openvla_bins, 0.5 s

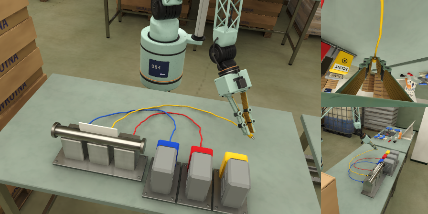R 366 91 1124, 31 95 -2, 88 -28 40, 16. Camera 866, 7 -76 -65

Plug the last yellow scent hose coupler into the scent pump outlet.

88 140 101 123 184 176 0
